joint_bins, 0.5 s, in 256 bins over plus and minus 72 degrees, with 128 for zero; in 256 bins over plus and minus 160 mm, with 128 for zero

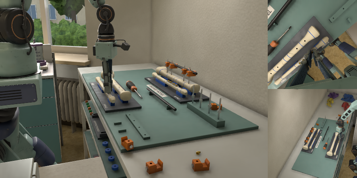R joints -46 21 -37 137 26 29 18, 346 67 79, 0 0 -100, -50 -87 0, 8. Torso joints 348. Base. Camera 130 -842 357, 32 90 -29, 94 -34 0

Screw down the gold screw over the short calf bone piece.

104 138 100 128 153 137 219 15 128 128 128 128
